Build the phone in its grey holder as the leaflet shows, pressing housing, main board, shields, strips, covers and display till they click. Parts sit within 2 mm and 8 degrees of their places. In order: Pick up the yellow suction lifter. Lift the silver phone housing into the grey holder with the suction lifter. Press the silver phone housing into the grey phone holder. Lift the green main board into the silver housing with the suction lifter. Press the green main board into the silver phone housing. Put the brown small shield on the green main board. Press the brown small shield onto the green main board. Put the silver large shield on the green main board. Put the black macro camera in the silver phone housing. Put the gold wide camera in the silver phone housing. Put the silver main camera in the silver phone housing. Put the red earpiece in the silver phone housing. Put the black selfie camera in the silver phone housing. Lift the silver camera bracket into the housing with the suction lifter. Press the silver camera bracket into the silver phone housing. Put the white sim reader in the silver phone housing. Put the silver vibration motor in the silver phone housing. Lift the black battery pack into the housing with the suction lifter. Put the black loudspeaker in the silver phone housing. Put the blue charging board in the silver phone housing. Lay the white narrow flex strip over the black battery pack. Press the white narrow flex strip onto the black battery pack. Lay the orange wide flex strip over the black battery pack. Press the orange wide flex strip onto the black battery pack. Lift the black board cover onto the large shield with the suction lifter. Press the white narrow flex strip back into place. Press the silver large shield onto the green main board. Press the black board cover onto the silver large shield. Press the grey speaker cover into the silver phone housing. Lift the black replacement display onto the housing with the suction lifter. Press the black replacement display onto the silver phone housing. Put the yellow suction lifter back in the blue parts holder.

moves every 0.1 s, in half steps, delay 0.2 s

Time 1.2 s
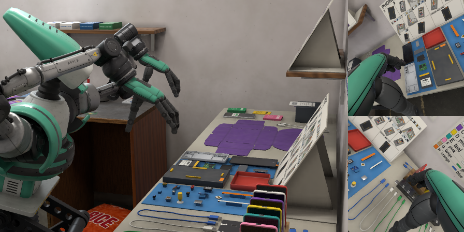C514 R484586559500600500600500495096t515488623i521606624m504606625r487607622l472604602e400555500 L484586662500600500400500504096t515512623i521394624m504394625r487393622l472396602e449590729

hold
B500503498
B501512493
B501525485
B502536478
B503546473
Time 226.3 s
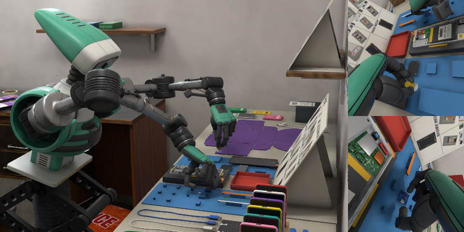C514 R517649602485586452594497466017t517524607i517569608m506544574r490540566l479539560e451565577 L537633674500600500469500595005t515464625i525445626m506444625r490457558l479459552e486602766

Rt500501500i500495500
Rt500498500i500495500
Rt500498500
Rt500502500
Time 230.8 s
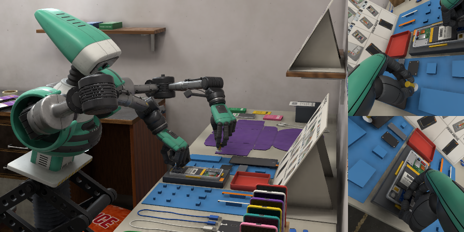C514 R499646642493600501595507470000t518536607i519554609m507544564r490541558l478541552e449568573 L537634674500600500469500595004t516464625i525445626m506444625r490457556l478458551e486602766

hold
hold
R500504500
Ri501496497m500501500r499501500
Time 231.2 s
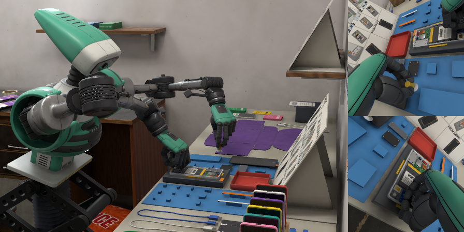C514 R499646642493600502595507470000t518536607i519554609m507544564r490541558l478541552e449568572 L537633674500600500469500595004t516464625i525445626m506444625r490457556l478458551e486602766

R500502500
hold
hold
Rt500503498
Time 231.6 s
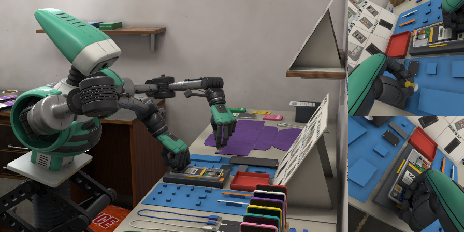C514 R499647642493600502595507470000t518536607i519554608m507545564r490542558l478541552e449568572 L537633674500600500469500595004t516464625i525445626m506444625r490457556l478458551e486602766

Rt500501499i500499499
Rt500499500i500501500
Rt500499500i500502500
Rt500498500i500503500
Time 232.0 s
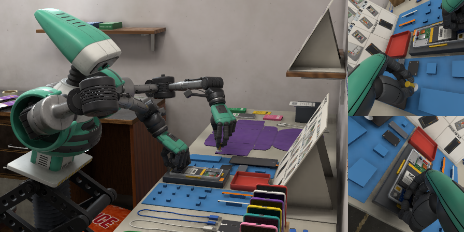C514 R499647642493600502595507470000t518536607i519554608m507545564r490542558l478541552e449568572 L537633674500600500469500595004t516464625i525445626m506444625r490457556l478458551e486602766

Rt500496500i499506500m500499503r500500502l500499502
Rt500498500m500499506r500500504l500499504
Rm500499507r500499504
Rm500500506r500500504l501499505
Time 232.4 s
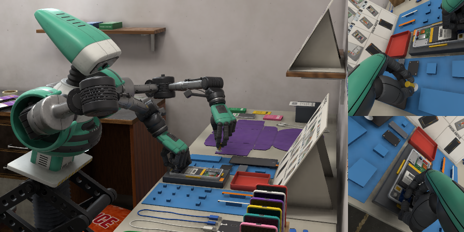C514 R499647642493600502595507470001t518534606i519557608m507545565r490542558l478541553e449568572 L537633674500600500469500595004t516464625i525445626m506444625r490457556l478458551e486602766

Rm500500502r500500502l501499503
R500498500m500500502r500500502l501499503
R497486499m499500502r500500502
R499474498500498500500
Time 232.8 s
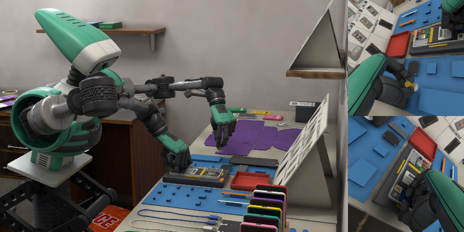C514 R499647642493600502595507470004t518533607i518561608m507544572r490542563l478539558e449568572 L537633674500600500469500595004t516464625i525445626m506444625r490457556l478458551e486602766

R507468489499492498500r500499501
R516472478497484499500r500499501
R527482466497474497500
R534494455497466497500e465508463
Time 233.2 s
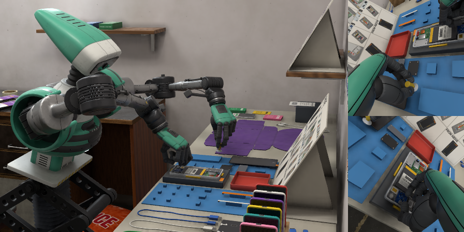C514 R500642640494600501596506474004t518533607i518561608m506543574r490541565l479539560e446567569 L537633674500600500469500595004t516464625i525445626m506444625r490457556l478458551e486602766

R537500450497464497500
R537500450498464494500
R537500452498464494500 Lt500490497i497508497m500504498
R537500452496462495500
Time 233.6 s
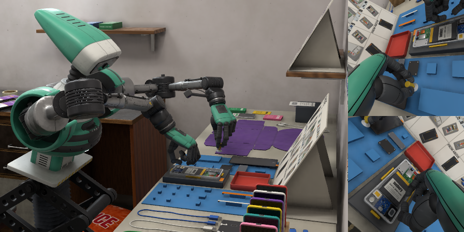C514 R506641632496600498600504495004t518533607i518561608m506543574r490541566l479539560e440569563 L537633674500600500469500595004t516464625i525445626m506444625r490457556l478458551e486602766

R537500450496462495500
R537498450496464495500e477510482
R537498450496464495500
R537498450496464495500
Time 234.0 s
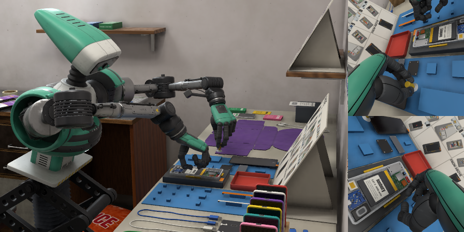C514 R516641620501600494597501526004t518533607i518561608m506543574r490541566l479539560e433574556 L537634674500600500469500595004t515464625i524445626m506444625r490457556l478458551e486602766

R537502450496464495500
R539498450496462495500 Lt501489497
R539498452496462495500
R537500450496464495500
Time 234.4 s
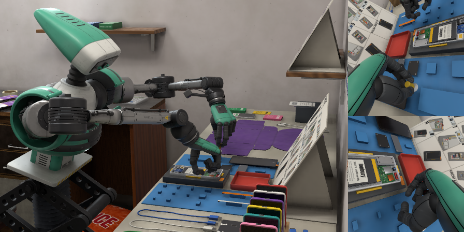C514 R524641609505600492586499551004t518533607i518561608m506543574r490541566l479539560e432579554 L537634674500600500469500595004t515464625i524445626m506444625r490457556l478458551e486602766

R537500450496464495500
R537500450496462495500
R539500450496462495500
R539500450494462496500
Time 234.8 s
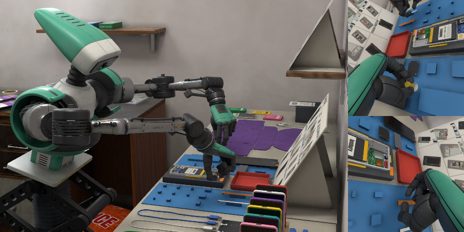C514 R532641600510599492572499570004t518533607i518561608m506543574r490541566l479539560e434584554 L537633674500600500469500595004t515464625i524445626m506444625r490457556l478458551e486602766

R539498450494462496500
R537500450494464496500e547514535
R535508453496466495500e551514542
R533518458496470495500
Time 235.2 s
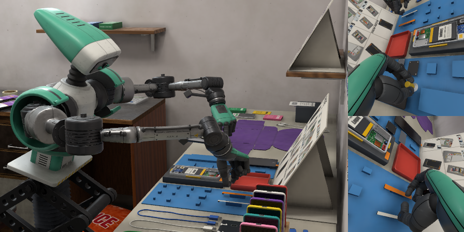C514 R541641588515599493546499589004t518533607i518561608m506543574r490541566l479539560e444591560 L537633674500600500469500595004t515464625i524445626m506444625r490457556l478458551e486602766

R521534474497482497500
R507540489
R499528496
hold
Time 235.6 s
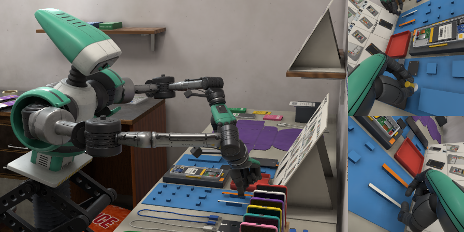C514 R547647581518598495529500596004t518533607i518561608m506543574r490541566l479539560e452596568 L537634674500600500469500595004t515464625i524445626m506444625r490457556l478458551e486602766

hold
hold
R500478500
R500458500
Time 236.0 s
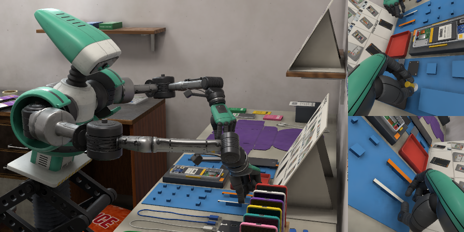C514 R547649581518598494530500595004t518533607i518561608m506543574r490541566l479539560e452596567 L537633674500600500469500595004t515464625i524445626m506444625r490457556l478458551e486602766

R499446503
R496448506500502500500
R483462520501514502500e472472473
R470478537501526504500
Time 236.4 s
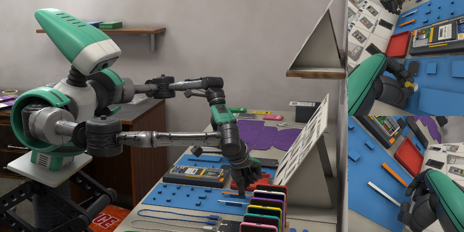C514 R547642581518598494530500595004t518533607i518561608m506543574r490541566l479539560e452593567 L537633674500600500469500595004t515464625i524445626m506444625r490457556l478458551e486602766

R460490546504534505500
R458496551504536505500
R456498554506538504500
R456500554506538506500e459470477
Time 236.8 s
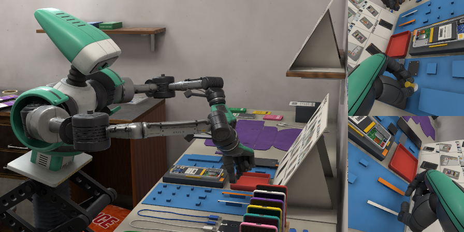C514 R540636589514599492549500587004t518533607i518561608m506543574r490541566l479539560e441587558 L537633674500600500469500595004t515464625i524445626m506444625r490457556l478458551e486602766

R456500552504536507500
R458498551504536507500
R458498551504538505500
R458498551504538505500
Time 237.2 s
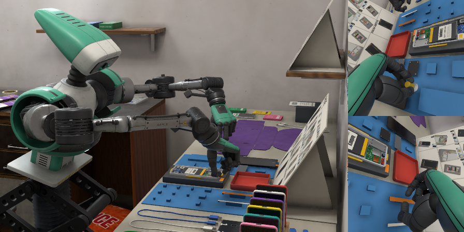C514 R530636600508599491571500571004t518533607i518561608m506543574r490541566l479539560e433581554 L537634674500600500469500595004t515464625i524445626m506444625r490457556l478458551e486602766

R458498551504538507500
R460500551504538507500e497462511
R460500551504538507500
R458498551502538506500
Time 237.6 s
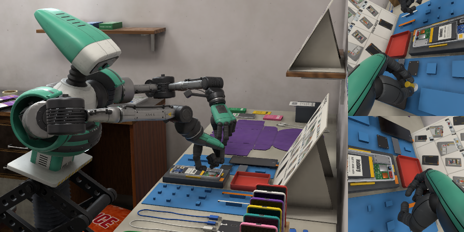C514 R521636611502600493588502548004t518533607i518561608m506543574r490541566l479539560e431573554 L537633674500600500469500595004t515464625i524445626m506444625r490457556l478458551e486602766

R458498551502538506500
R458498551504538507500
R459500549504538507500
R459500549502538506500
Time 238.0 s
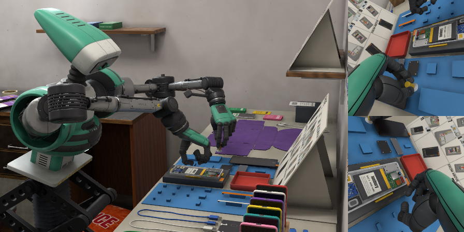C514 R512636622497600495597504522004t518533607i518561608m506543574r490541566l479539560e433567558 L537634674500600500469500595004t515464625i524445626m506444625r490457556l478458551e486602766

R458500551502538506500e527468538
R458498551504538507500
R459498549504538507500
R462500546502534506500
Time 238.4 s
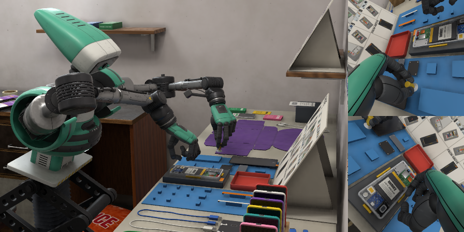C514 R503636633492600499600508494004t518533607i518561608m506543574r490541566l479539560e438562566 L537634674500600500469500595004t515464625i524445626m506444625r490457556l478458551e486602766

R473512534501526504500
R483524520501514502500
R492518509501506502500
hold
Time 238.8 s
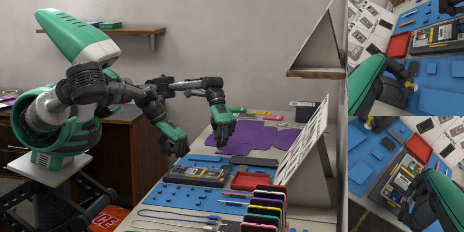C514 R496637641489599503595511472004t518533607i518561608m506543574r490541566l479539560e444559573 L537633675500600500469500595004t515464625i524445626m506444625r490457556l478458551e486602766

R500500500
Lt502489497
Rt500497500i500503500
Rt499492500i499508500
Rt499489500i498513500
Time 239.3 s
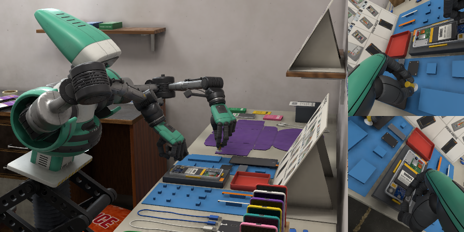C514 R495639642489599503595512471004t518533607i518561608m506543574r490541566l479539560e444560573 L537633674500600500469500595004t515464625i524445626m506444625r490457556l478458551e486602766

Rt498484503i497516502
Rt497483510i498517511
Rt497487510i499510510
Ri500507507
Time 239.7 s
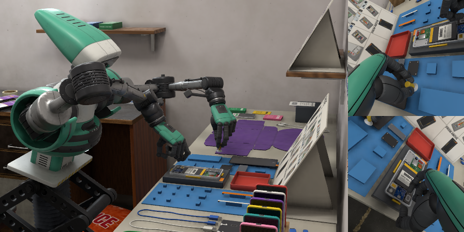C514 R495639642489599503595512471026t516519608i516576610m506544574r490541566l479539560e444560573 L537633674500600500469500595004t515464625i524445626m506444625r490457556l478458551e486602766

Rt500497503
Rt501498502
hold
hold
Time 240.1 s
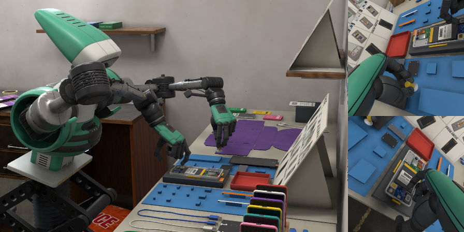C514 R495639642489599503595512471041t514509617i515586619m506544574r490541566l479539560e444560573 L537633674500600500469500595004t515464625i524445626m506444625r490457556l478458551e486602766

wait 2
R497504499
R497508499
R497510499
R497510499
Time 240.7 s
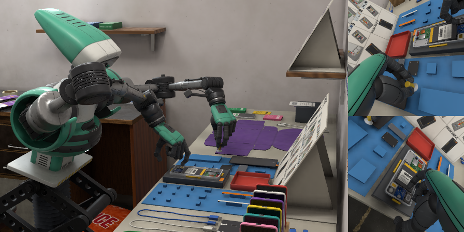C514 R495640642489599503595512471042t515508619i515586619m506544574r490541566l479539560e444560573 L537633674500600500469500595004t515464625i524445626m506444625r490457556l478458551e486602766

hold
hold
hold
hold
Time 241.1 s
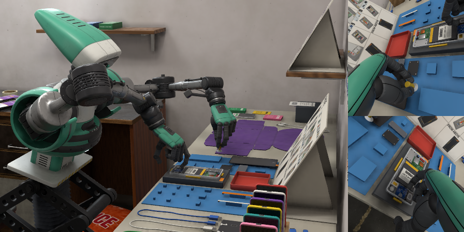C514 R495641642489599503595512471042t515508619i515586619m506544574r490541566l479539560e445561573 L537633674500600500469500595004t515464625i524445626m506444625r490457556l478458551e486602766

R500502500
R500504500e501496504
R502506499e501496504
hold
R500502500
hold
